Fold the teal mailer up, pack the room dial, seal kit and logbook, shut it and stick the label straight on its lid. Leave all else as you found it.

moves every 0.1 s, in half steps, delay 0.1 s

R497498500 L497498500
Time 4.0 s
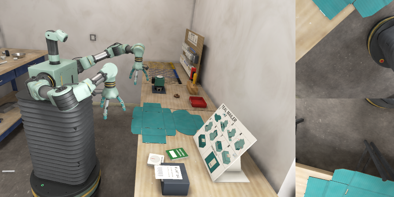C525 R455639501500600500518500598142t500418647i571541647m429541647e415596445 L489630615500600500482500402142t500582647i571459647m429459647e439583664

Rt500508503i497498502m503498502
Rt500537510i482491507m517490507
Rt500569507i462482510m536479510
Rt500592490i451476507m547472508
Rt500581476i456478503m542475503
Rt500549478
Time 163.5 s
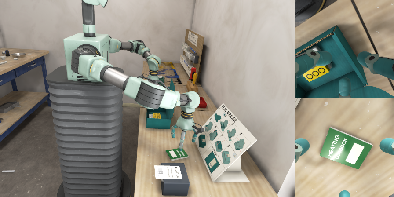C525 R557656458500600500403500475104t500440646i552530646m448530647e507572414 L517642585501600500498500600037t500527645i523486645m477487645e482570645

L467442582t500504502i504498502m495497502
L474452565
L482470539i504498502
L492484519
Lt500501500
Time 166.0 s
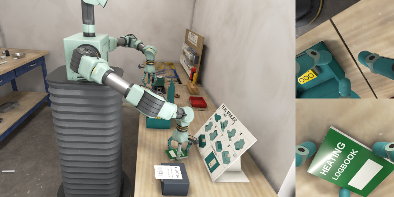C525 R554677462500600500405500468087t500447647i543525646m456525646e508585420 L511631602500600500497500600042t500529647i525486647m475486646e466562655

Rt500508499
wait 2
R497498500
R497488500
R499474498
R499450498i485495498m515494498
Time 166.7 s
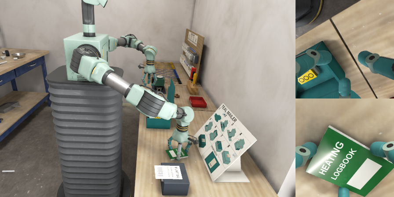C525 R554677462500600500405500467081t500450646i542522646m457523646e508585420 L511631602500600500497500600042t500529647i525486647m475486646e466562655

R495432504500504500500m515495498
R476428531500526500500
R454434562500550500500
R437444590500570500500
R432448599500578500500
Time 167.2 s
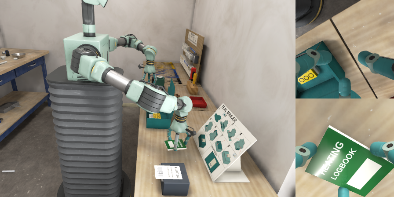C525 R549665468500600500401500484081t500450646i542522646m457523646e508578418 L511631602500600500497500600042t500529647i525486647m475486646e465562655

R431452604500580500500
R431458604500582500500
R433462608500582500500
R437466610500580500500
R442470613501580502500
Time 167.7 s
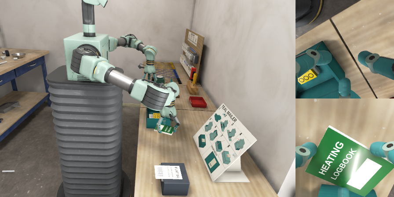C525 R536656491500600500409500541081t500450646i542522646m457523646e512579425 L511631602500600500497500600042t500529647i525486647m475486646e466562655

R448476617501578502500
R456482621500578500500
R462488623500574500500
R472494626500572500500
R480498627502570499500i485496498m516496498
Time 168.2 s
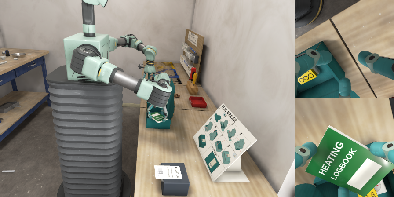C525 R526652516500600499445500583081t500450646i542522646m457523646e517585444 L511631602500600500497500600042t500529647i525486647m475486646e466562655

R492504629502566499500
R502508626502562499500
R511514622502556499500e490508627
R516514608502548499500i484496498e488500617
R514510575502532499500
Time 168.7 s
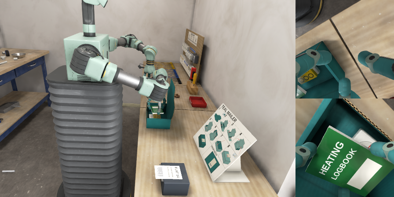C525 R526654543500600500488500599081t500450646i542522646m457523646e517591471 L511631602500600500497500600042t500529647i525486647m475486646e466562655

hold
hold
hold
hold
hold
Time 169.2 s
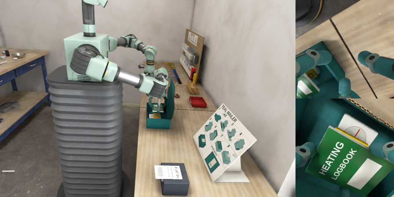C525 R528655550500600500498500600081t500450646i542522647m457523646e515591481 L511631602500600500497500600042t500529647i525486647m475486646e466562655

R497520500 L510492493489498498500
R498544501 L520486487478496497500
R499562498 L530482483469496496500
R499562498 L532480483468496497500
R498550497 L532478483468496497500
